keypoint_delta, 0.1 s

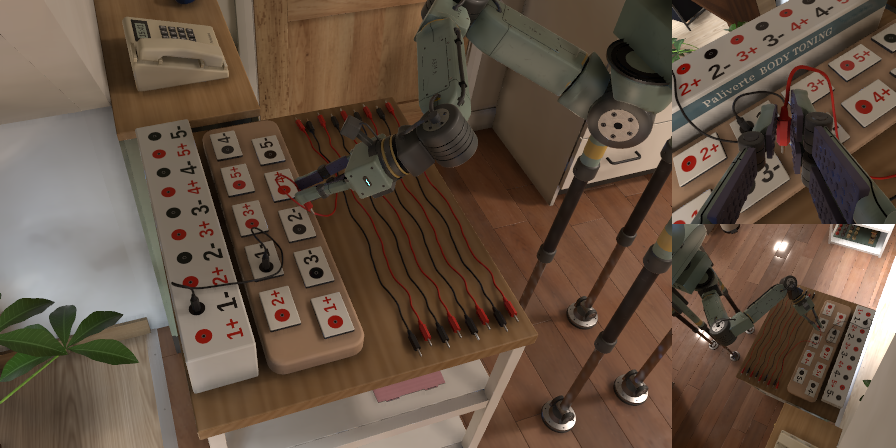R -15 764 744, -81 59 9, 23 17 96, 11. Base. Camera 920, 3 75 66, 100 -4 0

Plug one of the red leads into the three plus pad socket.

R479522534481464486469458467
